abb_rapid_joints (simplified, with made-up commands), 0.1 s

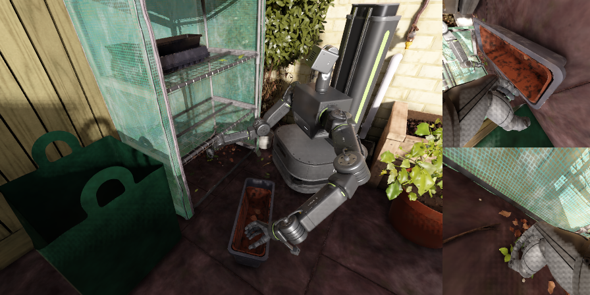R joints 39 -1 -5 46 -32 -69 77, 640 -250 32, 6 4 -100, 46 -89 0, 0, tips 15 33 91, 16 43 92, 5 37 63, -9 34 55, -18 32 50. L joints 91 70 -123 56 -17 52 3, 560 528 195, 80 7 -59, 20 91 37, 46, tips 13 -10 104, 18 -69 105, 3 -69 105, -10 -69 102, -24 -70 92. Torso joints 23. Camera 714 973 962, -11 -81 -57, -99 16 -4
T_ROB_R: MoveAbsJ [39.0,-1.4,-5.4,46.0,-32.1,-69.2,76.8], v10, fine, tool0;
T_ROB_R: g_MoveTo 0.0;
T_ROB_R: Set_thumb [14.6,32.5,90.8];
T_ROB_R: Set_index [15.9,43.1,91.7];
T_ROB_R: Set_middle [5.2,36.6,62.5];
T_ROB_R: Set_ring [-8.7,34.0,55.4];
T_ROB_R: Set_little [-18.3,32.5,49.6];
T_ROB_L: MoveAbsJ [90.6,69.6,-123.1,56.2,-16.9,51.6,2.8], v10, fine, tool0;
T_ROB_L: g_MoveTo 45.5;
T_ROB_L: Set_thumb [12.9,-10.5,104.3];
T_ROB_L: Set_index [17.6,-68.6,105.4];
T_ROB_L: Set_middle [3.4,-68.6,105.3];
T_ROB_L: Set_ring [-10.5,-68.9,102.2];
T_ROB_L: Set_little [-23.5,-70.3,91.8];
Set_torso [23.4];

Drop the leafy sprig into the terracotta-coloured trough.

T_ROB_R: Set_thumb [14.6,30.5,90.8];
T_ROB_R: Set_index [14.9,48.1,91.7];
T_ROB_R: Set_middle [5.2,36.7,62.7];
T_ROB_R: Set_ring [-8.8,34.0,55.5];
T_ROB_R: Set_little [-18.1,32.5,49.6];
T_ROB_L: g_MoveTo 45.9;
T_ROB_L: Set_thumb [13.0,-10.2,104.4];
T_ROB_L: Set_index [17.5,-69.3,105.5];
T_ROB_L: Set_middle [3.4,-68.7,105.3];
T_ROB_L: Set_ring [-10.5,-68.7,102.2];
T_ROB_L: Set_little [-23.6,-70.4,91.8];
